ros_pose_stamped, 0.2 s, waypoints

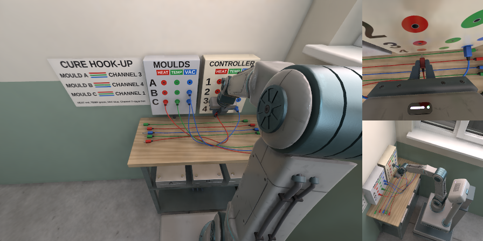R 551 -68 118, 49 0 -87, 0 -100 0, 13. Base. Camera 8 145 539, 76 -4 -65, -6 -100 0
pose: {position: {x: 0.5510, y: -0.0675, z: 0.1182}, orientation: {x: -0.968, y: 0.002, z: -0.252, w: 0.001}}
gripper: {position: 0.0128}
base: {forward: 0.0000, left: 0.0000, turn_left: 0.000}

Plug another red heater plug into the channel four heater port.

pose: {position: {x: 0.5697, y: -0.0671, z: 0.1202}, orientation: {x: -0.968, y: 0.003, z: -0.252, w: 0.000}}
gripper: {position: 0.0000}
